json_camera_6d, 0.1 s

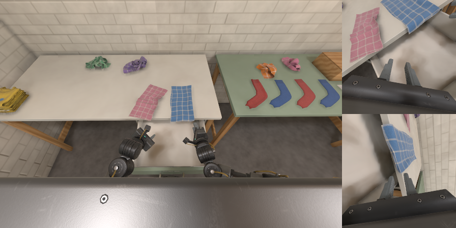R 146 77 782, -9 -55 83, 0 -84 -55, 27. L -117 112 733, 25 -16 96, 68 73 -5, 33. Base. Head 0 57. Camera 1527, 0 -54 -84
{"right": {"position": [0.146, 0.077, 0.782], "rotation": [-0.996, 0.045, -0.074, 0.003, -0.837, -0.548], "gripper": 0.027}, "left": {"position": [-0.117, 0.112, 0.733], "rotation": [0.688, -0.665, -0.292, 0.682, 0.729, -0.053], "gripper": 0.033}, "base": [0.000, 0.000, 0.000], "head": [0.002, 0.999]}

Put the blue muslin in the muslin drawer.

{"right": {"position": [0.147, 0.077, 0.782], "rotation": [-0.996, 0.043, -0.076, 0.006, -0.836, -0.548], "gripper": 0.027}, "left": {"position": [-0.063, 0.098, 0.753], "rotation": [0.785, -0.495, -0.373, 0.550, 0.834, 0.051], "gripper": 0.033}, "base": [0.000, 0.000, 0.000], "head": [0.002, 0.999]}
